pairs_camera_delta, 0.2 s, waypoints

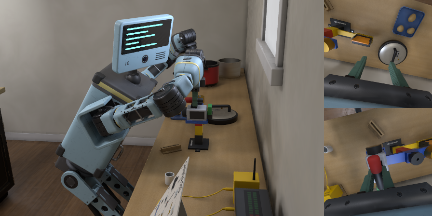R 149 -26 1641, 6 91 42, 16 -42 89, 21. L 185 -184 1987, 24 93 28, 16 -33 93, 58. Base. Camera 792, -3 -94 -33

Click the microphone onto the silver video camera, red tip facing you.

R: position x=+2 y=+1 z=+8 rotation rx=-1.4 ry=-0.2 rz=+0.7 grip=-11 | L: position x=+2 y=+0 z=+0 rotation rx=+0.0 ry=+0.0 rz=+0.1 | base forward=+0 left=+0 turn_left=+0.0
